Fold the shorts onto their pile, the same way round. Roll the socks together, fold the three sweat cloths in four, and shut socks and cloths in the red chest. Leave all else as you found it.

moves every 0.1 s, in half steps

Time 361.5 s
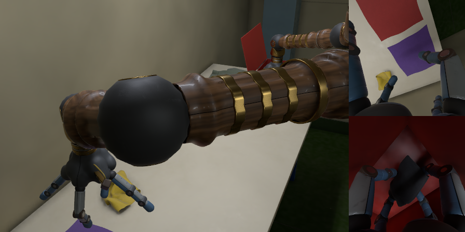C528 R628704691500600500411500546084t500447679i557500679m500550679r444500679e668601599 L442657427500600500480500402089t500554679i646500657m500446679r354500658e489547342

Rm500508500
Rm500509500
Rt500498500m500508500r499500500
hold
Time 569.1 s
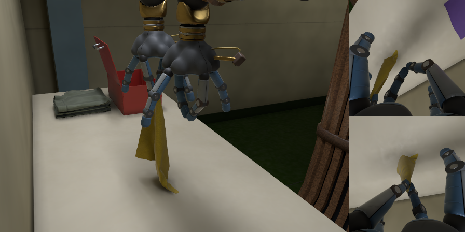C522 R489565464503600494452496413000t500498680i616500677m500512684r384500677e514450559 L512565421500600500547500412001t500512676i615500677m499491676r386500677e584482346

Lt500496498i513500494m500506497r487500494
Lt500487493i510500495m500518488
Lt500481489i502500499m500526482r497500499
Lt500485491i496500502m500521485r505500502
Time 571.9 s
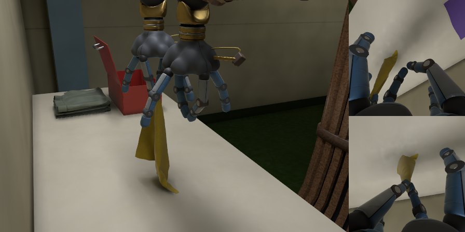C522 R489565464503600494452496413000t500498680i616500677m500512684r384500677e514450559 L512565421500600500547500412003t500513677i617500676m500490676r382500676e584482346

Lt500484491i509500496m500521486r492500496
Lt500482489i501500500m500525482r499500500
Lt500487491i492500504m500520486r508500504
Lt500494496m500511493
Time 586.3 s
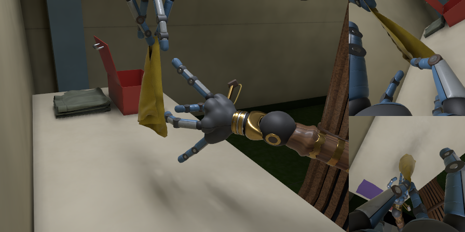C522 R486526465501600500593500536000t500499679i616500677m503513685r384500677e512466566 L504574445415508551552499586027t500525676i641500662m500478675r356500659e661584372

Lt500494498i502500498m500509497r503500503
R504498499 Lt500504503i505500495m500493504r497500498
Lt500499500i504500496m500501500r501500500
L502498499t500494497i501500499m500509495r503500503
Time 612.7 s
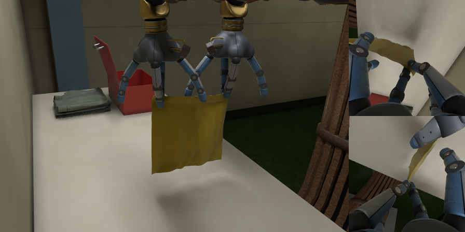C522 R542564462500600500488500599000t500499679i616500677m503513685r385500677e509488560 L494564447507600502492503400000t500517684i615500677m499501678r385500677e566486374

hold
hold
L504496499
hold
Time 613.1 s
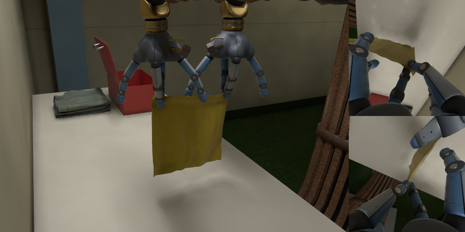C522 R542564462500600500487500599000t500499679i616500677m503513685r385500677e509488560 L494564446507600502492503400000t500517684i615500677m499501678r385500677e566486374

hold
L503496498
hold
hold
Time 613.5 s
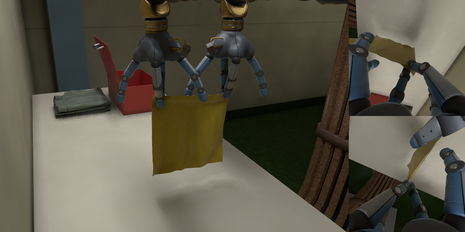C522 R542564462500600500487500599000t500499679i616500677m503513685r385500677e509488560 L494563446507600502492503400000t500517684i615500677m499501678r385500677e566486374

L504498499
hold
hold
hold
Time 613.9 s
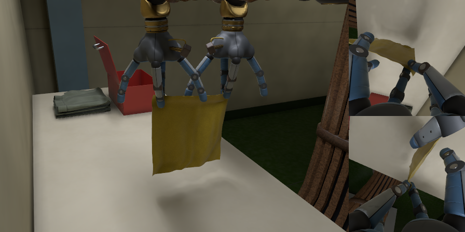C522 R542564462500600500487500599000t500499679i616500677m503513685r385500677e509488560 L494563446507600502492503400000t500517684i615500677m499501678r385500677e566486374

hold
hold
hold
hold
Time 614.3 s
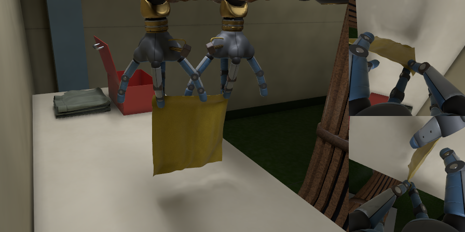C522 R542564462500600500487500599000t500499679i616500677m503513685r385500677e509488560 L494563446507600502492503400000t500517684i615500677m499501678r385500677e566486374

R507500474 L507498474500500503500
R513500449 L513500449e518500462
R517500435 L516500436500500503500e523496456
R516500436 L516500436498500504500e523500458
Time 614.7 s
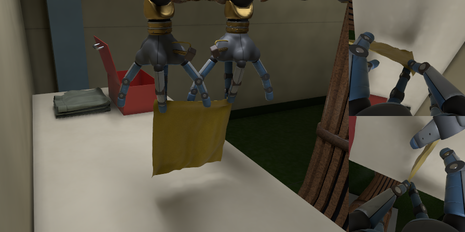C522 R544564451501600500487500599000t500499679i616500677m503513685r385500677e506489549 L496564436505600501492502400000t500517684i615500677m499501678r385500677e570485366

R517502441 L514500440498500504500e525500457
R516500443 L514500443500500503500e529500459
R515500445 L514500443500500503500e526502462
R515500442 L515500442498500504500e526500462
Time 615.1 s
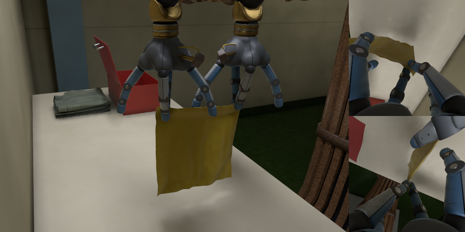C522 R547564439500600500487500599000t500499679i616500677m503513685r385500677e505489535 L499564423502600501492501400000t500517684i615500677m499501678r385500677e576484356

R517504441500500500500 L515502442e530504464
R516502443 L514500443500500503500e527504466
R514502453 L513502452
R514506466 L514506463
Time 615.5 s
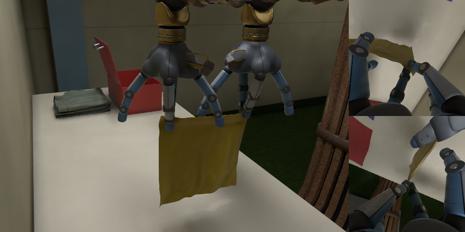C522 R550565427500600501487499599000t500499679i616500677m503513685r385500677e505490521 L502565411500600501492501400000t500517684i615500677m499501678r385500677e583484348

R513506472 L512504470
R513508472 L510506471
R515508470 L512506470
R512508473 L512506473
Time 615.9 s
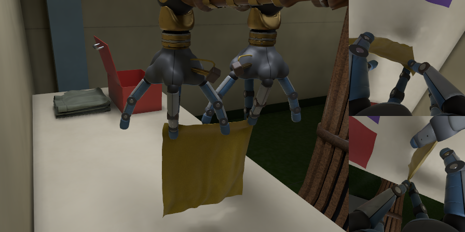C522 R552567420500600500488500599000t500499679i616500677m503513685r385500677e506492513 L504567404500600501492501400000t500517684i615500677m499501678r385500677e587486343

R507510489 L507510489
R500512510 L499512508e490504510
R496514521 L495514519
R496514524 L495514522
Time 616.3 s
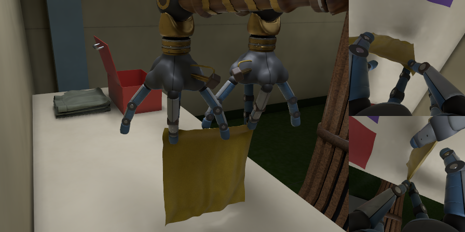C522 R552570421500600500488500599000t500499679i616500677m503513685r385500677e506494514 L503570405500600501492501400000t500517684i615500677m499501678r385500677e587487343

R496514527 L494512525
R494512528 L492510529
R492512529 L492512529
R494512531 L492512529
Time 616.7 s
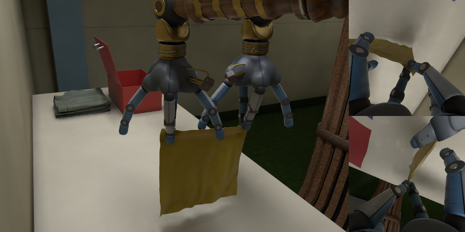C522 R550573427500600500487500599000t500499679i616500677m503513685r385500677e506496520 L501573411500600500492501400000t500517684i615500677m499501678r385500677e584489347

R492512532 L491512530
R492512532e499502531 L491512530e479506525
R494512531e500502528 L492512532
R494514531e499502531 L494512531
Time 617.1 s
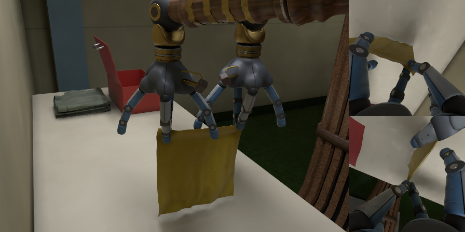C522 R548576434500600500487500599000t500499679i616500677m503513685r385500677e505496527 L499576418500600500492500400000t500517684i615500677m499501678r385500677e580490352

R492520532e502512532 L494518531
R492526532e502516537 L491526530
R493528533 L492530532
R492528532 L492528532
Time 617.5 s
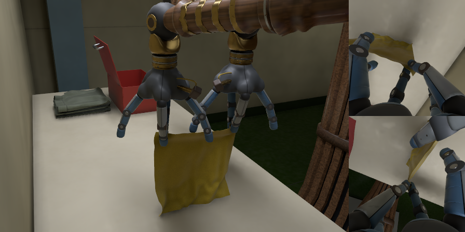C522 R545582441500600500487500599000t500499679i616500677m503513685r385500677e506499535 L497582425501600500492500400000t500517684i615500677m499501678r385500677e576494358

R492530532 L491526533
R492530532 L492528532
R493530533 L492530532
R492528532 L492528532
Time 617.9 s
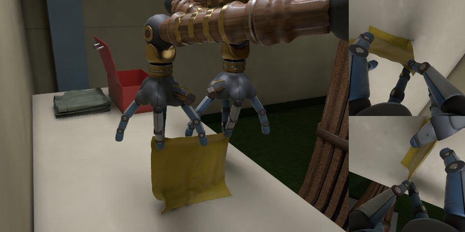C522 R543589448500600500487500599000t500499679i616500677m503513685r385500677e507502543 L494589433501600500492500400000t500517684i615500677m499501678r385500677e572498364

R494528531 L492528532e483512534
R494528531 L492530529e485512532
R492530532 L491528530
R492530532 L494528531
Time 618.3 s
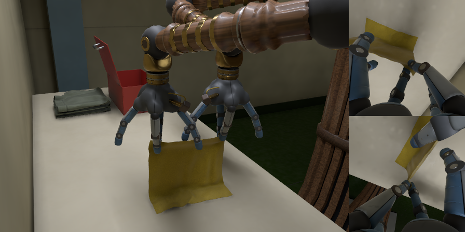C522 R540596455501600500487500599000t500499679i616500677m503513685r385500677e509505551 L492596440501600500492500400000t500517684i615500677m499501678r385500677e569501371

R492530532 L492528532
R495528532 L492528532
R494528531 L494528531
R494528531 L492528529
